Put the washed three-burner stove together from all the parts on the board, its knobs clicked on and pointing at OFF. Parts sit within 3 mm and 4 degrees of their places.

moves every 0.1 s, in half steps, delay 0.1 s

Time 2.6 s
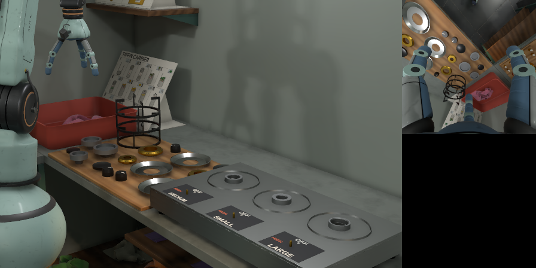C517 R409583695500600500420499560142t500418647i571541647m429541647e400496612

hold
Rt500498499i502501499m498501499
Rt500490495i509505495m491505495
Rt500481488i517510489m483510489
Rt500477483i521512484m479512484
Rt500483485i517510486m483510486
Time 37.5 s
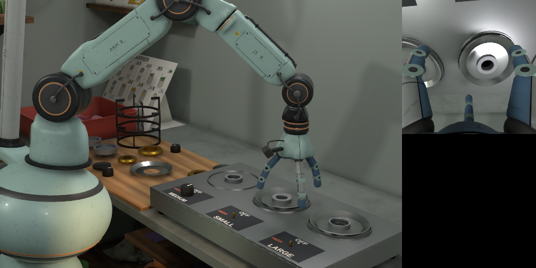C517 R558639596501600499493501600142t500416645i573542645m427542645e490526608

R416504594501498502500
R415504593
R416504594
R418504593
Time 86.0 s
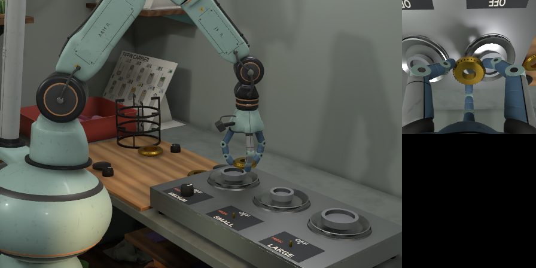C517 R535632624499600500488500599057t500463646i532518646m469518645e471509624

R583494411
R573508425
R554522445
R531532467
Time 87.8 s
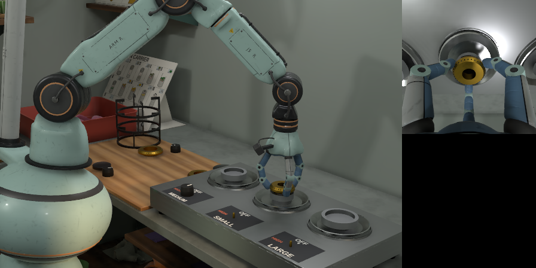C517 R555641603500600499488501599057t500463646i532518646m468518646e488523613

R500508500t500506499i493496499m507496499
R500506500t500499500i501500500m499500500
Rt500497500i502501500m497501500
Rt500495500i504502500m496502500
Rt500493500i506504500m493504500
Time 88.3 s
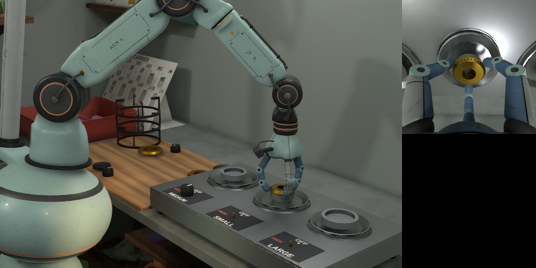C517 R555642603500600500488500599062t500461646i534519646m466519646e489524613

Rm495504500
hold
R500498500
R500490500
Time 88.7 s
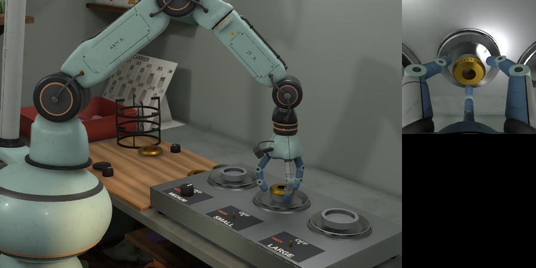C517 R555642603500600500488500599075t500454646i539522646m461523646e489524613

R498478501
R492462513500498500500
R482452527500494500500t500494501i505504501m494503501
R464456555500490500500
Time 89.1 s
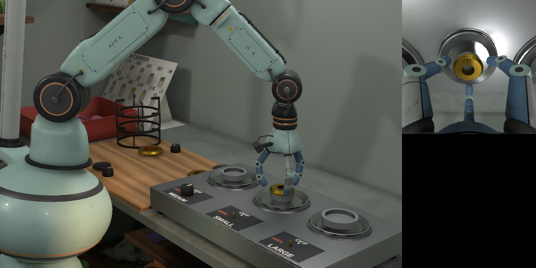C517 R554638604500600500488500599075t500454646i540522646m461523646e486521614

R450472576500486500500t500495500
R443488591500484500500i502501500
R439500593501482502500
R439508593501482502500
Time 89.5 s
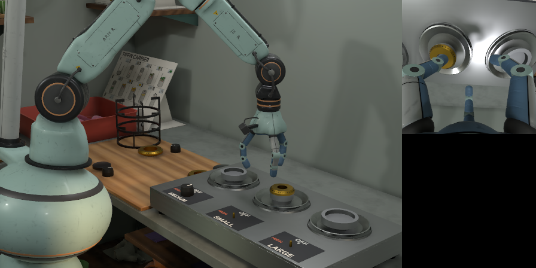C517 R544631620501600499478501598087t500448647i544526647m455526647e477513621

R439510593501484502500
R439510593501484502500
R439512593500482500500
R439512593500482500500
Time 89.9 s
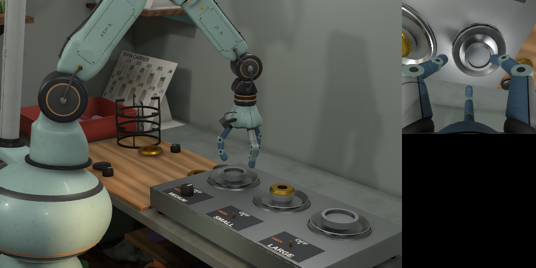C517 R531633640500600499466501594088t500448646i545526647m455526647e470509629

R439512593501482502500
R441514595501482502500
R442516594503484501500
R442524589503484501500
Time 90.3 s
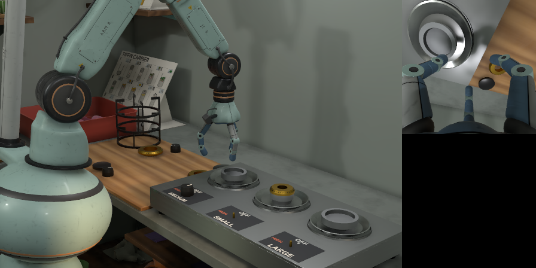C517 R518636661501600499453501588088t500448646i545526647m455526647e465508638

R444532585501484502500
R452544575501486502500
R463554560503488501500
R477554534503492501500
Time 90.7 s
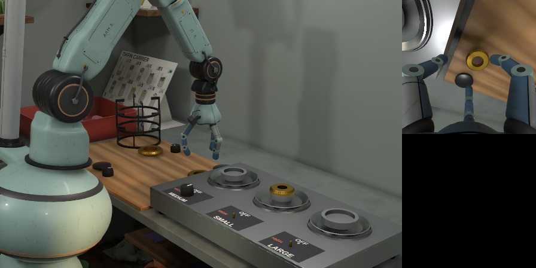C517 R506643679500600499443501582088t500448646i545526647m455526647e464512648

R488544515
R496530505
R501516502
R500508500500500500500
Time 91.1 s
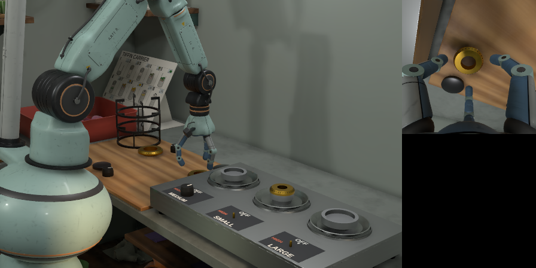C517 R502653684500600500440500580088t500448646i545526647m455526647e467517654

hold
hold
hold
hold
R502514499
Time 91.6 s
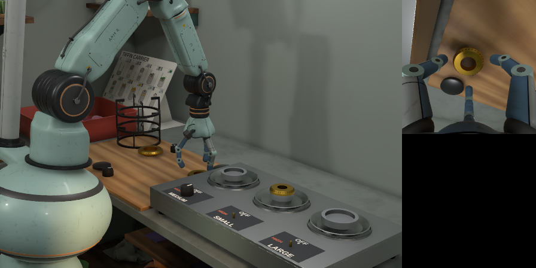C517 R502654684500600500440500580088t500448646i545526647m455526647e467518654

R503528501
R503536501
R502536499t500501500
R499530498t500507500i492495499m508495499
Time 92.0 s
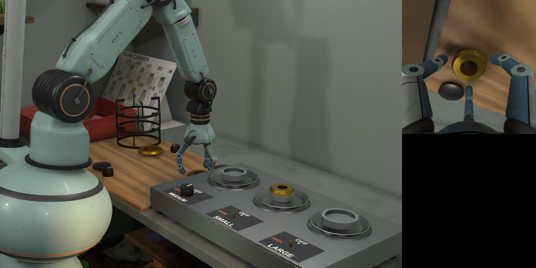C517 R503660684500600500440500580088t500448646i545526647m455526647e470521656

R500518500t500505500i496498499m504498499
R500510500t500512500i490494500m510494500
R500504500t500508499i491495499m509495499
Rt500515497i481489495m520488495
